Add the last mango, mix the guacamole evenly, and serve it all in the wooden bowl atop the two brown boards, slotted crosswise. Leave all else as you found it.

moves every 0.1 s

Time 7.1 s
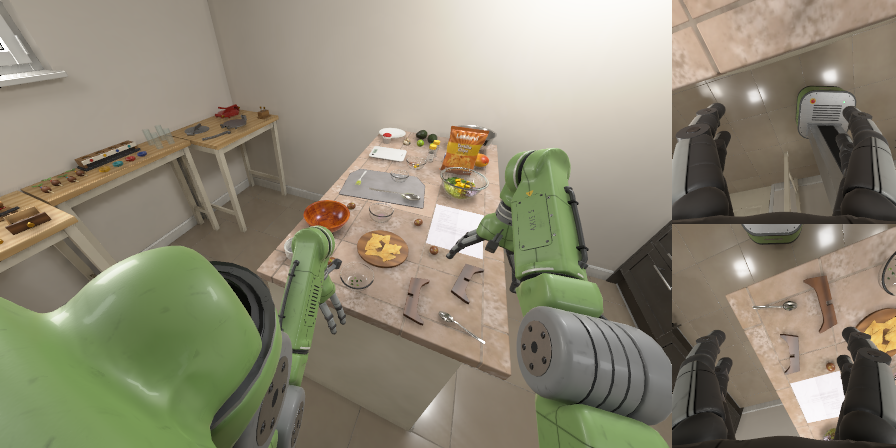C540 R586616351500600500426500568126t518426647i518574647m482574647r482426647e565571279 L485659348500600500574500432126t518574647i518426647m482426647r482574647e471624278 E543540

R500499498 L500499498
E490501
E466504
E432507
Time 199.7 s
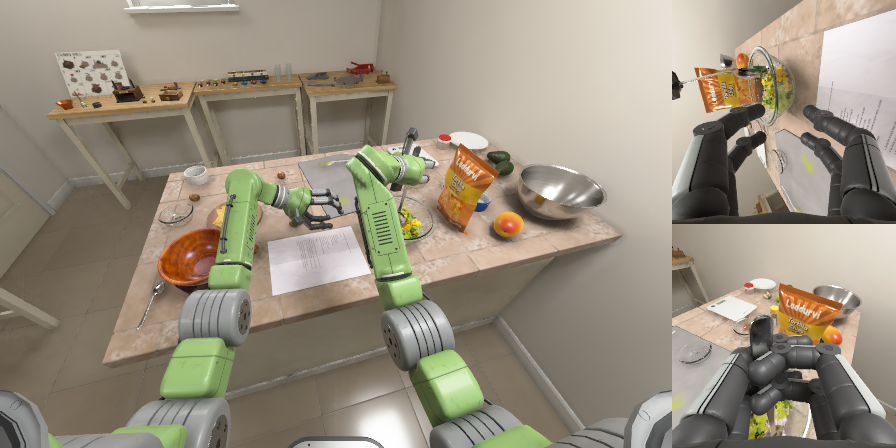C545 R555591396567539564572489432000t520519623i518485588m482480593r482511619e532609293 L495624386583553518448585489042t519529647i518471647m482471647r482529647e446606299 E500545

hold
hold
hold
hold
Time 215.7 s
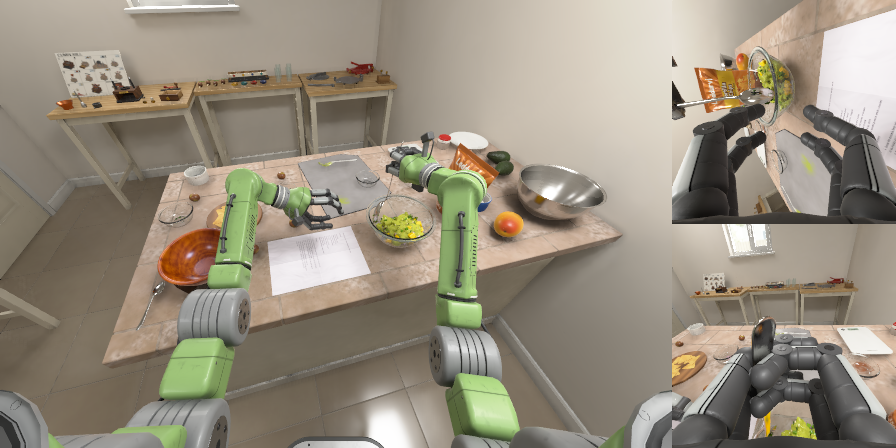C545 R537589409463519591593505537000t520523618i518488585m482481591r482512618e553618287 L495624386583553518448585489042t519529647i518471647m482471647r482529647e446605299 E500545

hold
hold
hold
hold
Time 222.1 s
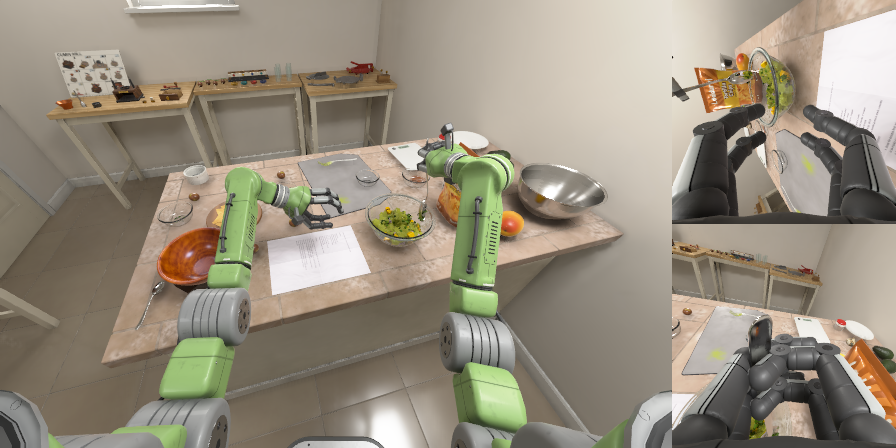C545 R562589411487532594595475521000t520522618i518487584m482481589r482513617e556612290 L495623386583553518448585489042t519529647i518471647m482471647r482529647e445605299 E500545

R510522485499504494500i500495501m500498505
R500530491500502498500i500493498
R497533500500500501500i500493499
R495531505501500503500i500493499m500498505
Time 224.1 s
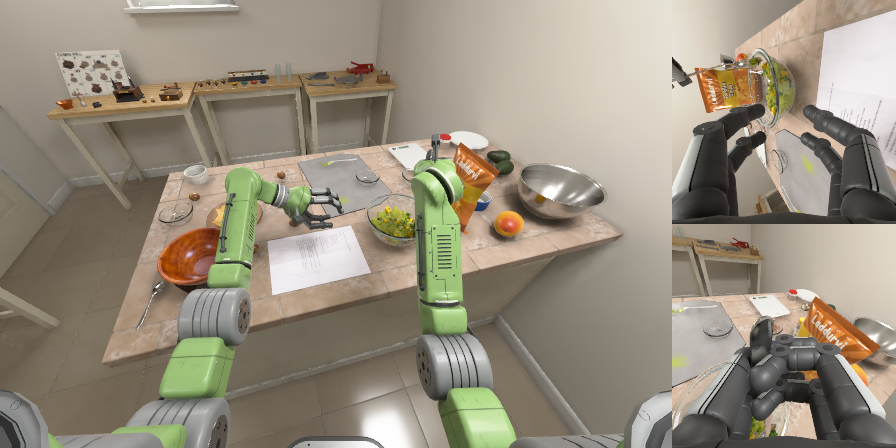C545 R564594401533536587594476474000t520523617i518488583m482482589r482513617e546616283 L495623386583553518448585489042t519529647i518471647m482471647r482529647e446605299 E500545

R499535500500501500500i500494499m500497504
R496533504502499501500
R494527507502499502500
R491519512503499502500
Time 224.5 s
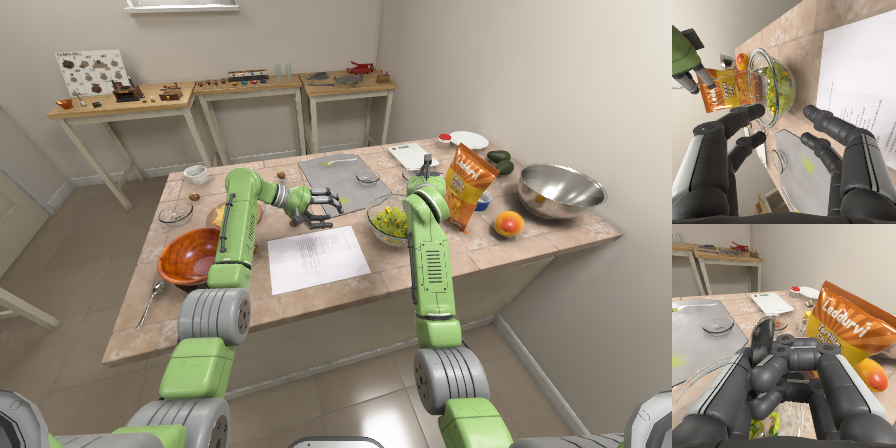C545 R562606404532533589594481473000t520524617i518488583m482482589r482513617e545621280 L495623386583553518448585489042t519529647i518471647m482471647r482529647e446605299 E500545

R489514518504499502500
R487509523507499503500i500494500
R485503526509499505500i500493499m500496503r500508489
R487493526507506504500m500495500
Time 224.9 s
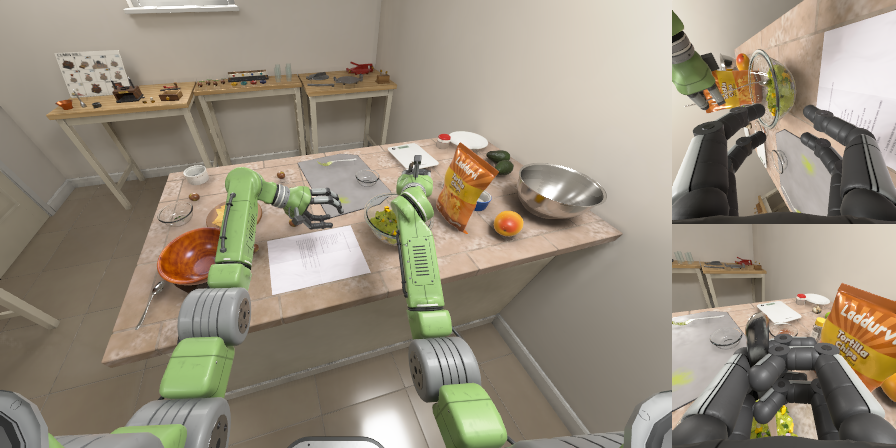C545 R557608414531527591595487472000t520522619i518487584m482485587r482515616e544622284 L495623387583553518448585489042t519529647i518471647m482471647r482529647e446605300 E500545

R491482522504514503500i500493498m500493499r500506491
R495466508504517502500i500493498m500493499
R501457492502516501500
R505459475499515502500
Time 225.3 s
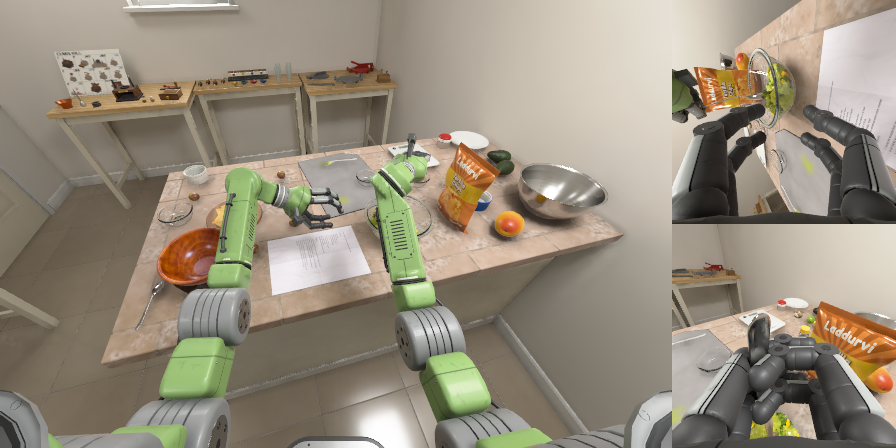C545 R558594414551526582586488451000t520522618i518487583m482483586r482514616e539614293 L495623386583553518448585489042t519529647i518471647m482471647r482529647e446605298 E500545

R507468463495515503500i500495502m500497504
R503485459491514503500i500494500r500508490
R498499462488511502500i500493498m500498505r500508489
R496503477491507501500
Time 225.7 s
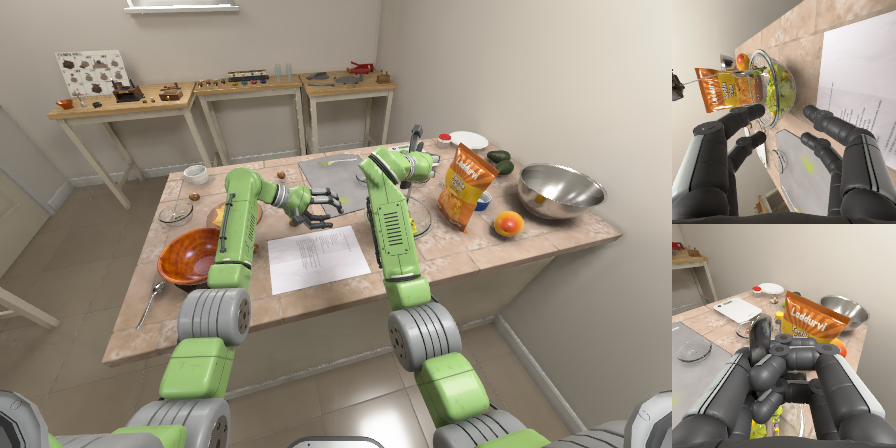C545 R559590399563537568577483439000t520522618i518487583m482483587r482514616e535610293 L495623386583553518448585489042t519529647i518471647m482471647r482529647e446605299 E500545

R498501492i500493498m500497503r500508488
hold
R500500499
hold
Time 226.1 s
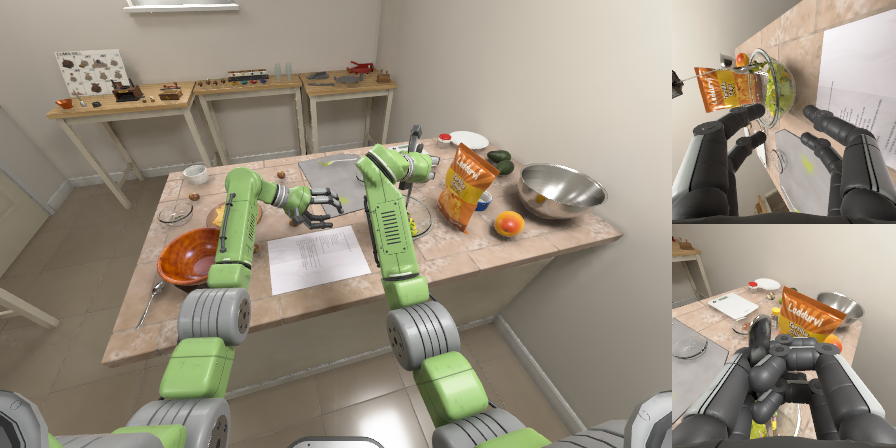C545 R558590398564538567576482438000t520523618i518487583m482483587r482515616e534609293 L495623386583553518448585489042t519529647i518471647m482471647r482529647e446605299 E500545

hold
Ri500494500m500497504
R501500498i500493498
hold
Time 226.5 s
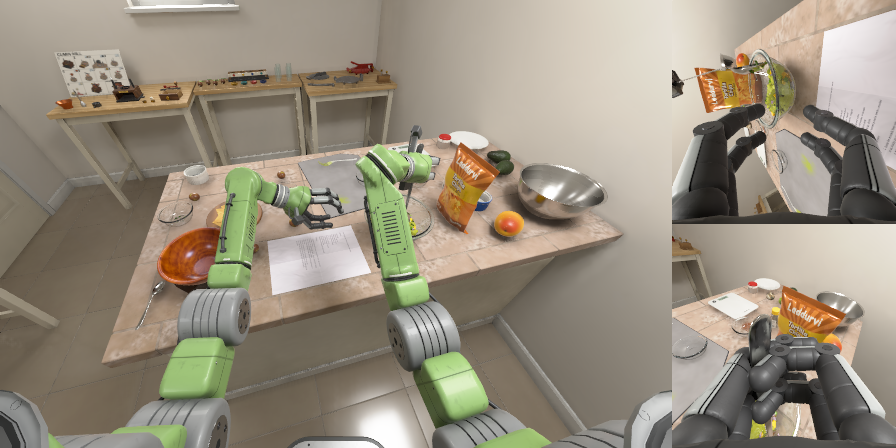C545 R559590398564538567576482438000t520523618i518487583m482483587r482515616e534609293 L495623386583553518448585489042t519529647i518471647m482471647r482529647e446605299 E500545

hold
R500499499
Rm500496503
hold
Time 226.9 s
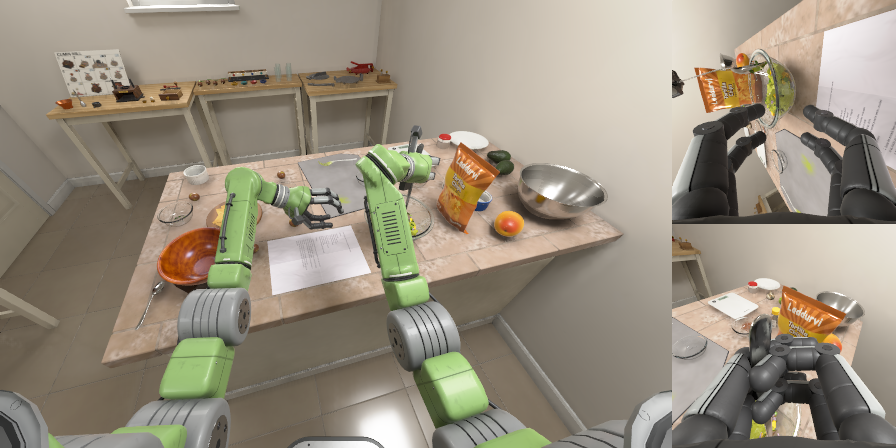C545 R558590398564538567576482438000t520523618i518487583m482483587r482515616e534609293 L495623386583553518448585489042t519529647i518471647m482471647r482529647e446605299 E500545

hold
Ri500494500m500497504
Ri500493498
hold
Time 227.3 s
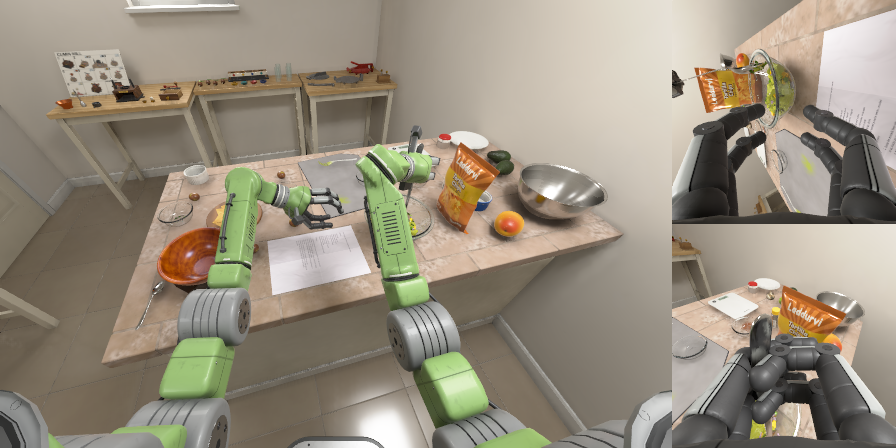C545 R558590398564538567576482438000t520523618i518487583m482483587r482515616e534609293 L495623386583553518448585489042t519529647i518471647m482471647r482529647e446605299 E500545

hold
Rm500496503
Rm500497504
hold
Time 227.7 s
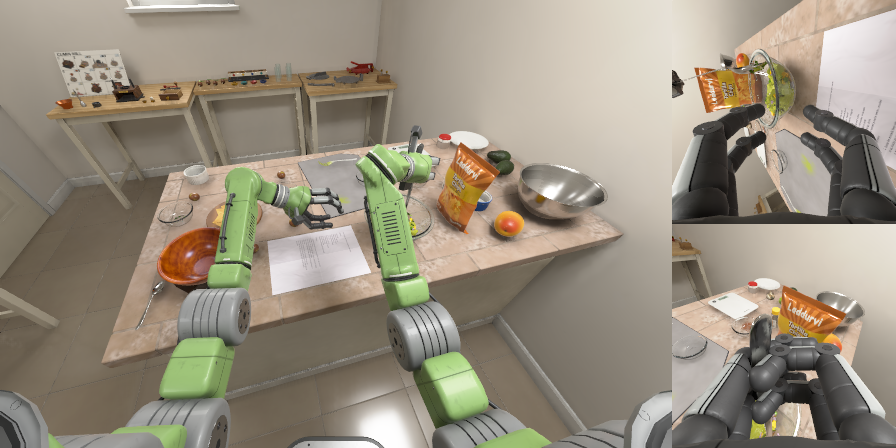C545 R558590398564538567576482438000t520523617i518488583m482483587r482514616e534609293 L495623386583553518448585489042t519529647i518471647m482471647r482529647e446605299 E500545

Ri500494500
Ri500493498
hold
hold
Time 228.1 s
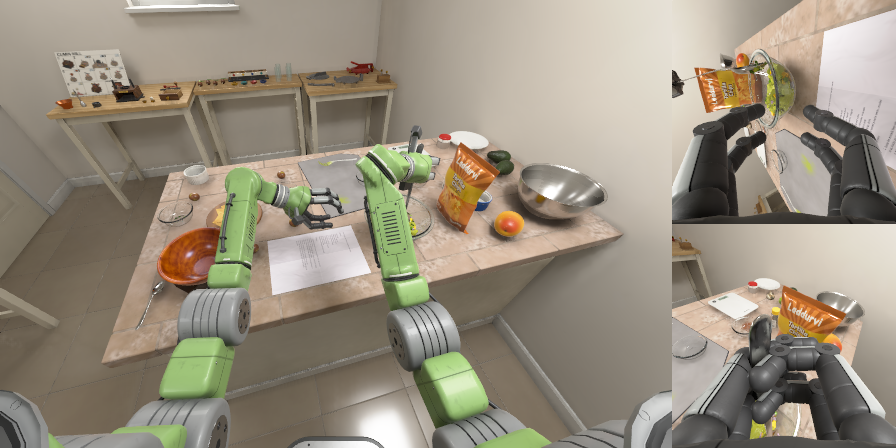C545 R558590398564538567576482438000t520523618i518488583m482483587r482515616e534609293 L495623386583553518448585489042t519529647i518471647m482471647r482529647e446605299 E500545

hold
hold
hold
hold
